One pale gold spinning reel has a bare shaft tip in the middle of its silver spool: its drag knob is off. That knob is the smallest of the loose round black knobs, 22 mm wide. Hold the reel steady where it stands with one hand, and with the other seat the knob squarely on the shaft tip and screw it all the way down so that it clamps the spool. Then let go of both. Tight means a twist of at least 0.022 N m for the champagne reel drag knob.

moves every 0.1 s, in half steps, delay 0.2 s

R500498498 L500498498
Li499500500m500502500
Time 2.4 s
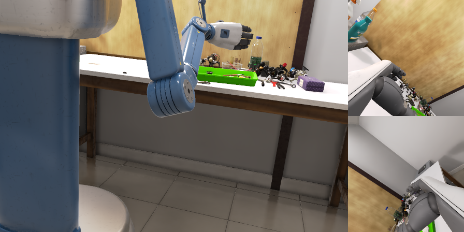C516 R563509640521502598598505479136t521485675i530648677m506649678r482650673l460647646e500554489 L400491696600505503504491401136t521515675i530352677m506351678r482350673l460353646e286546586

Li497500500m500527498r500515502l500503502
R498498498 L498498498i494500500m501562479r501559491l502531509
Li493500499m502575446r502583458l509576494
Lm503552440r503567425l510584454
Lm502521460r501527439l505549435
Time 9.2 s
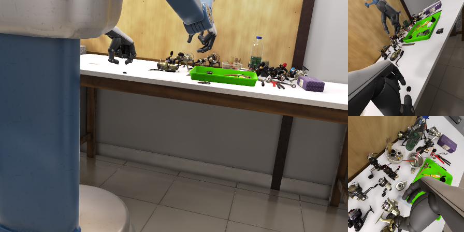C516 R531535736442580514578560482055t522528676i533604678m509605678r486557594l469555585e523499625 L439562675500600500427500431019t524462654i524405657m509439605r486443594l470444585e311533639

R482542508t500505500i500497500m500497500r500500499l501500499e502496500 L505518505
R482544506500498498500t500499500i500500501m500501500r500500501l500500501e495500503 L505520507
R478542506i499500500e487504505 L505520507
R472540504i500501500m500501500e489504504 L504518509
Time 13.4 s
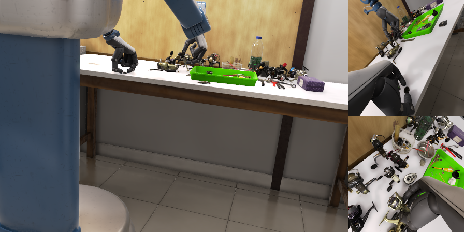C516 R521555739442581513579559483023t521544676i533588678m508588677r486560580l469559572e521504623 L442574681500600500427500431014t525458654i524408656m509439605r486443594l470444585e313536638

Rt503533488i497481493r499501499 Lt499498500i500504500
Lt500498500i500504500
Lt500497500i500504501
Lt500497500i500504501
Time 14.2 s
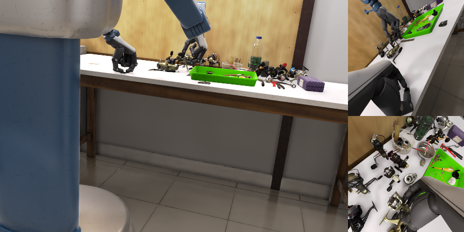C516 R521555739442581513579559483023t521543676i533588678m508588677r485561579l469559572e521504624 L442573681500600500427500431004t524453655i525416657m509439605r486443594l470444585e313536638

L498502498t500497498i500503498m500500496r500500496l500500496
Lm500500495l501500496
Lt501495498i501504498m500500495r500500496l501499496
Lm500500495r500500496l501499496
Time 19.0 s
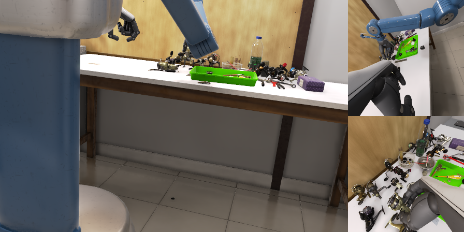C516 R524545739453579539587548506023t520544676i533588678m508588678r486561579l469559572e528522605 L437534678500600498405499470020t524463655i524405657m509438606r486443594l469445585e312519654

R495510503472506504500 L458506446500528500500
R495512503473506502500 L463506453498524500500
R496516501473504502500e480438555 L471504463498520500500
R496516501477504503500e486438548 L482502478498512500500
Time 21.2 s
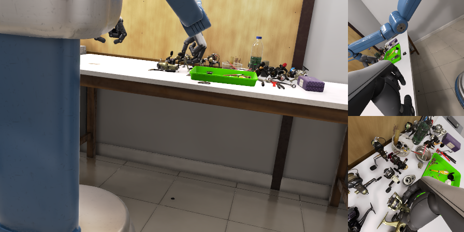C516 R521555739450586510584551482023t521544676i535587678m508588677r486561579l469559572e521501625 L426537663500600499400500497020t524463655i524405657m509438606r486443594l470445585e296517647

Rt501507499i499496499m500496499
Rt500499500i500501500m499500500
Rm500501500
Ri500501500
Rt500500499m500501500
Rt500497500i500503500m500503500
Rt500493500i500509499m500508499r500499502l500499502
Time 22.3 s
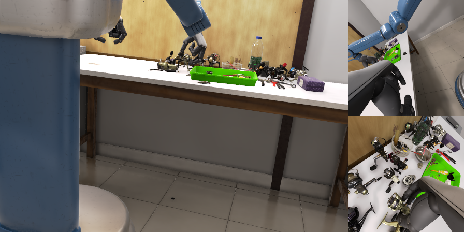C516 R521555739450586510584551482046t521532676i534600678m509600678r486560584l469557577e520501625 L426537663500600499400500497020t524463655i524405657m509438606r486443594l470445585e296517647

Rr500501505l501498504
Rr500500503l500500503
R500494498r500500503
R507486497r500499502l500501502
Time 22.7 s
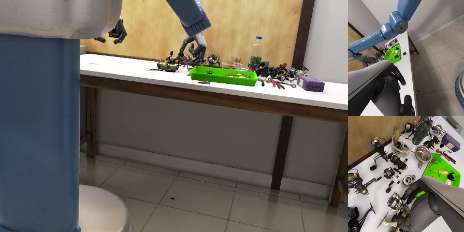C516 R521555739450586510584551482052t521530676i534603678m509603678r486558591l470554582e520501625 L426537663500600499400500497020t524463655i524405657m509438606r486443594l470445585e296517647

R513474495
R521460488
R529446482
R537432463
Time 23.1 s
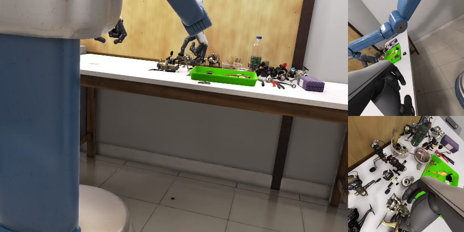C516 R523551739450586510584551482053t521529676i534603678m509603678r486557594l469555584e521500625 L426537663500600499400500497020t524463655i524405657m509438606r486443594l470445585e296517647

R539426445500500502500
R536430438
R534436438e556486467
R532450429498496498500e585472449
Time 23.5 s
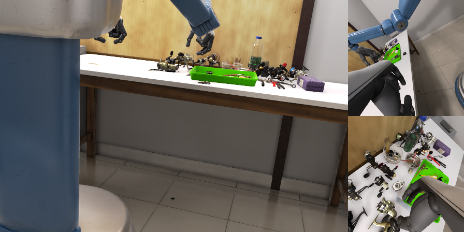C516 R531537730450586511584551482053t521529676i534603678m509603678r486557594l470555585e529500621 L426537663500600499400500497020t524463655i524405657m509438606r486443594l470445585e296517647

R533468413497492495500e602466428
R532488400497488493500e596478416
R531498394496486491500e584484414
R527502395496486491500e578476415
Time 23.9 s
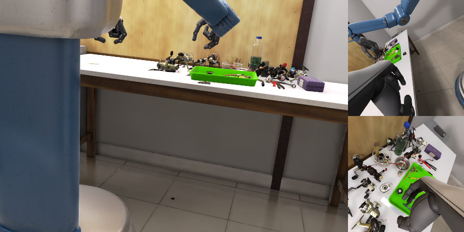C516 R538528714454588510587547484053t521529676i534603678m509603678r486557594l470555585e547497608 L426537663500600499400500497020t524463655i524405657m509438606r486443594l470445585e296517647

R526500397496486491500e581454409
R527500395496486491500e582436405
R529502394496486491500e574430403
R529502394496486491500e565420406 L498504491
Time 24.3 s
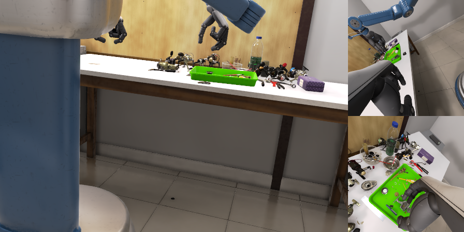C516 R545529692462592505592538493053t521529676i534603678m509603678r486557594l470555585e566492588 L426537663500600499400500497020t524463655i524405657m509438606r486443594l470445585e296517647

R527502393496486491500e551438407 L494514480
R527500393498488489500e536464408 L493524468502498500500
R525502395498488489500e528474408 L490530459502496500500
R523506394498486489500e525468403 L489534455500496500500
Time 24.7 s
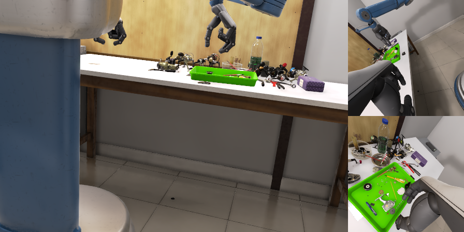C516 R552530670470595501595530502053t521529676i534603678m509603678r486557594l470555585e581477566 L425539660500600499400500497020t524463655i524405657m509438606r486443594l470445585e296518645

R519512394498484489500 L489536455500496500500
R515512395500484490500 L491536455500496500500
R513512394500484490500 L491536455502494500500
R515512395500484490500 L488538459502494500500
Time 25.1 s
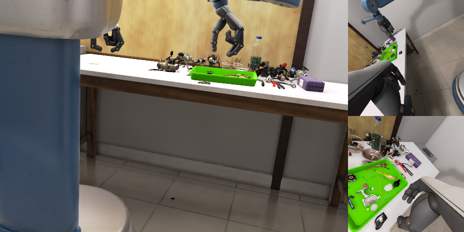C516 R558532648479598499597521512053t521529676i534603678m509603678r486557594l470555585e587470543 L424546650500600500400500494020t524463655i524405657m509438606r486443594l470445585e292522639

R515514395500484490500 L483540466500494500500
R515514395502484490500 L477546475500494500500
R515514395503484488500 L474548486500492500500
R515512395503484488500 L471550494500490500500
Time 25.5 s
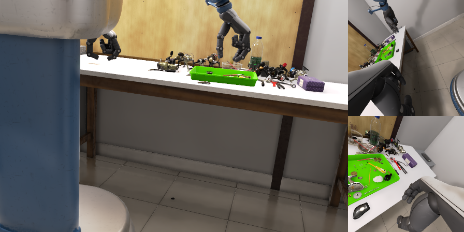C516 R562536625488599498596512524053t521529676i534603678m509603678r486557594l470555585e588459519 L421555642500600500401500489020t524463655i524405657m509438606r486443594l470445585e288525632

R513514394502484490500 L470550498500488500500
R504528407502484490500 L470550498500488500500
R494546425502480490500t501499500i500502500m500502500 L469548500502490500500
R479570455502478492500t501495500i500505500m500505500 L469548500502490500500
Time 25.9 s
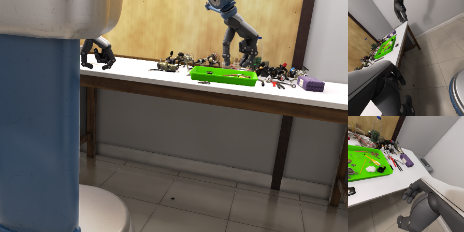C516 R566540603497600500593503536053t521529676i534603678m509603678r486557594l470555585e583441495 L416566641500600500402500481020t524463655i524405657m509438606r486443594l470445585e280526623

R467586485503478495500t500492500i500508500m500508500 L472548498500490500500
R459596501503478497500t500490500i500510500m500510500 L472550498500490500500
R456596505503478497500t500489500i500510500m500510500 L471550500502488498500
R454596504503478497500t500489500i500510500m500510500 L470550498502488498500
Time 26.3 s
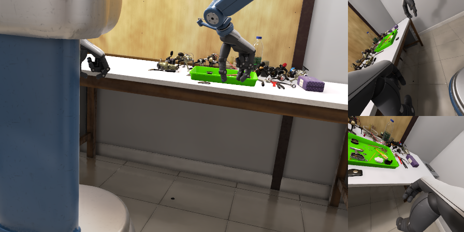C516 R561556595502600502586497552066t521523676i534610678m509610678r486557594l470555585e581437492 L410577641499600500403499474020t524463655i524405657m509438606r486443594l470445585e274525615

R454594502503478497500t500489500i500510500m500510500 L468548495500490500500
R456596503503478497500t500489500i500511500m500511500 L470548498500490500500
R458596505503478497500t500489500i500511500m500511500 L469548500500490500500
R462582504503482497500t500489500i500511500m500511500 L474542498502490500500
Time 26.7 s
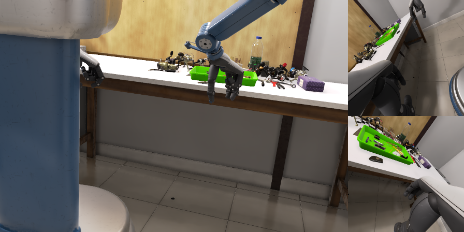C516 R552577596504600504576494565093t521509676i534624678m509624678r486557594l470555585e585451501 L404588641500600500406500466020t524463655i524405657m509438606r486443594l470445585e269524607

R471560502503486497500t500489500i500510500m500510500 L480532498502492500500
R484532501502492498500t500490500i500509500m500510500 L488516497
Rt500490500i500505501m500510500 L494504499
Rt500492499i500508499m500510500
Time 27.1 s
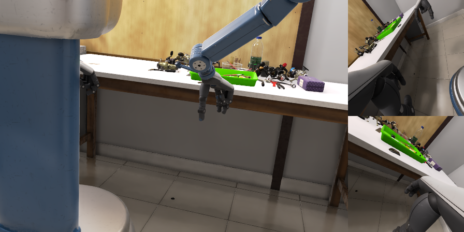C516 R545594597506600506566491574123t521494676i534639678m509638678r486557594l470555585e585466508 L399596640500600500408500460020t524463655i524405657m509438606r486443594l470445585e266523601

R498498498i500506499m500506500
hold
hold
hold
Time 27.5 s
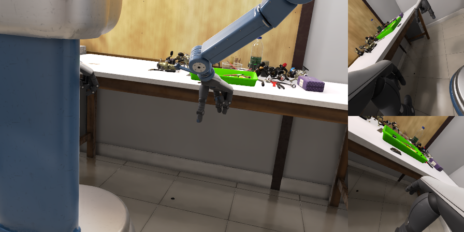C516 R545594597506600507566491574136t521485675i534648677m509649678r486557594l470555585e585467508 L399597641499600500408500460020t524463655i524405657m509438606r486443594l470445585e265523601

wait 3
R498500500 L498502500
R498506500e501506506 L498508500e502510498
R498514500e501514504 L498514498e500518500
R500520502e502524502 L498522498e500526502
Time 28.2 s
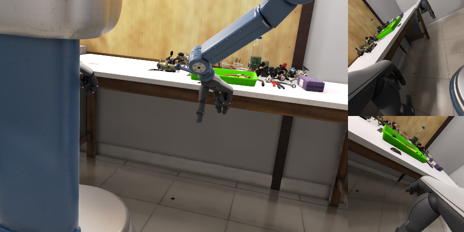C516 R545595597506600507566491574136t521485675i534646678m509649678r486557594l470555585e585467508 L399597641499600500408500460020t524463655i524405657m509438606r486443594l470445585e265523601

R498528498e500530500 L498528500e500532502
R498534498e500536500 L498536500e502538500
R498540500e500542502 L498542500e502542500
R498546500e499548504 L498548500e502544498
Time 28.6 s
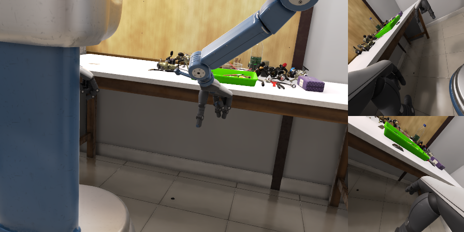C516 R545601597505600507566491574136t521485675i534646678m509649678r486557594l470555585e585471509 L399603641499600500408500460020t524463655i524405657m509438606r486443594l470445585e265528601

R498548500e499548504 L498548500e502544498
R498542498e500544502 L500542498e502542500
R498536500e500540500 L500538498e500540502
R498534500e500538500 L498536500e500540502
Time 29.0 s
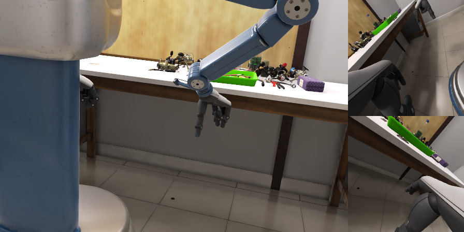C516 R545611597505600507566492574136t521485675i534646678m509649678r486557594l470555585e585481509 L399613641499600500408499460020t524463655i524405657m509438606r486443594l470445585e266537600

R498538500e500540500 L498538500e500542500
R500540498e500542500 L498540500e500542500
R498540498e500542500 L498542500e500542500
R498538500e500542500 L498540500e500542502
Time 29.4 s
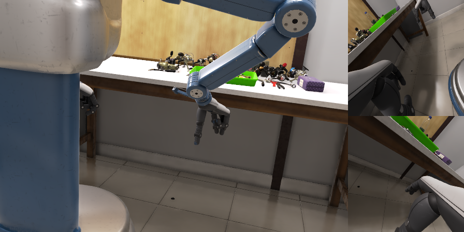C516 R545620597505600507566491574136t521485675i534646678m509649678r486557594l470555585e585490509 L399622641500600500408500460020t524463655i524405657m509438606r486443594l470445585e266546600

R498540500e500542500 L500540498e502542502
R500538500e500540500 L498540498e502540500
R498534500e500536500 L498534500e500538500
R498532500e500536500 L498534500e500538502
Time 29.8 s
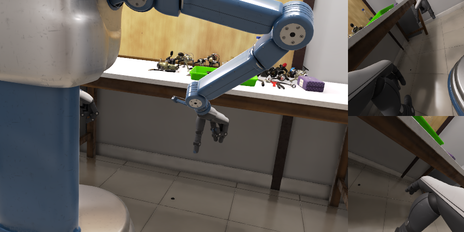C516 R545629597505600507566492574136t521485675i534646678m509649678r486557594l470555585e585499509 L399631640499600500408500460020t524463655i524405657m509438606r486443594l470445585e266555600

R498534500e500538500 L500536500e500540502
R500536500e500540500 L500538500e502540502
R498538500e500540500 L498536500e500540500
R498538498e500540500 L498538498e500540500
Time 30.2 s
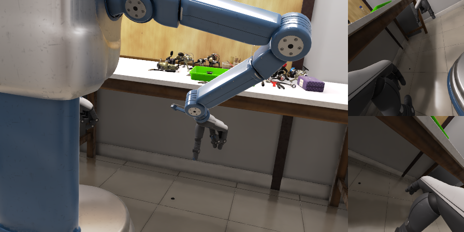C516 R545637597505600507566491574136t521485675i534646678m509649678r486557594l470555585e585507509 L399639641500600500408500460020t524463655i524405657m509438606r486443594l470445585e266564600

R498536500e500538500 L498538498e500540502
R500538500e500540502 L500540500e502542502
R500538500e500542500 L500540500e500542500
R498540498e500542500 L498540500e500542500
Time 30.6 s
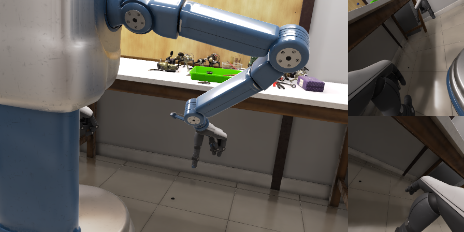C516 R545645597505600507566491574136t521485675i534646678m509649678r486557594l470555585e585516509 L399648640499600500408500460020t524463655i524405657m509438606r486443594l470445585e266572600

R498540498e500542502 L498540500e500542500
R498538500e500542500 L498538500e500542500
R498536500e500540500 L500538500e500542502
R500540500e500542500 L500542498e502542502
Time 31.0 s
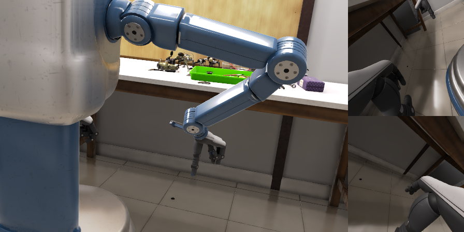C516 R545654597506600507566491574136t521485675i534646678m509649678r486557594l470555585e585525509 L399657641499600500408500460020t524463655i524405657m509438606r486443594l470445585e266581600

R500540500e500542502 L498542498e500542500
R498540498e500542500 L498540500e500542500
R498536500e500542500 L498538500e500542502
R498538500e500542500 L500540500e500542502
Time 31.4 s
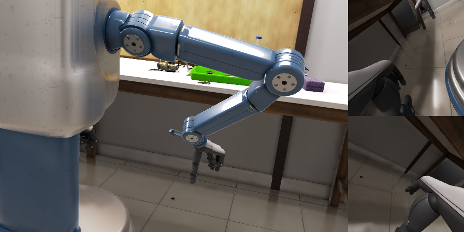C516 R545664597505600507566491574136t521485675i534646678m509649678r486557594l470555585e585534509 L399666640499600500408500460020t524463655i524405657m509438606r486443594l470445585e266590600

R500538500e500542500 L500538500e502542500
R500540500e500540500 L500538500e502542500
R500536500e500540500 L498538500e500540500
R498530500e500536498 L498534500e500538502
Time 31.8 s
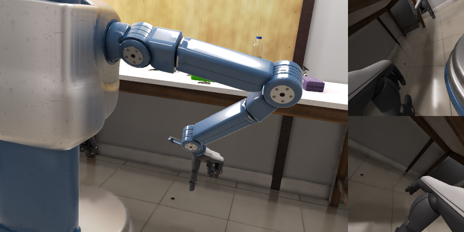C516 R545672597506600507566491574136t521485675i534646678m509649678r486557594l470555585e585543509 L399674641499600500408500460020t524463655i524405657m509438606r486443594l470445585e266599600

R498524498e501530496 L498524500e499534504
R500516500e500522498 L500516500e499524504
R500508500 L500510500e502514502
hold
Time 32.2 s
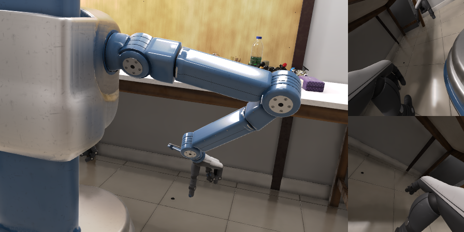C516 R545679597506600507566491574136t521485675i534646678m509649678r486557594l470555585e585550509 L399681641500600500408500460020t524463655i524405657m509438606r486443594l470445585e265607601

hold
hold
hold
hold
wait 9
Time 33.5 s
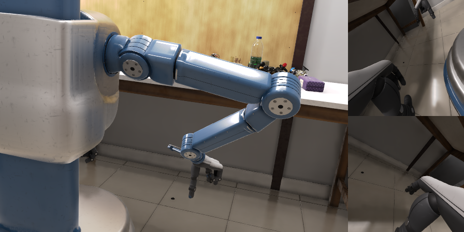C516 R545680597506600507566491574136t521485675i534646678m509649678r486557594l470555585e585552508 L399682641499600500408500460020t524463655i524405657m509438606r486443594l470445585e265609601

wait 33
R489512520
R480526545500498502500
R471540567498498502500
R467546579498498500500
R461550584498498502500e485582577
